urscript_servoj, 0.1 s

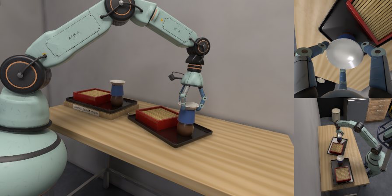R joints 38 38 70 0 71 -36, 436 -375 138, -13 -2 -99, 99 -3 -13, 71, tips 0 -47 147, 36 21 147, -36 20 146. Torso joints 260. Base. Camera -282 -651 355, 80 55 -25, 58 -81 8
servoj([0.6662, 0.6578, 1.2157, 0.0006, 1.2387, -0.6347])
rq_move(127)
set_thumb([0.000, -0.047, 0.147])
set_index([0.036, 0.021, 0.147])
set_middle([-0.036, 0.020, 0.146])
set_torso([0.260])
set_base([0.000, 0.000, 0.0000])

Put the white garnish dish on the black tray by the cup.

rq_move(110)
set_thumb([0.000, -0.053, 0.147])
set_index([0.041, 0.024, 0.147])
set_middle([-0.041, 0.023, 0.146])
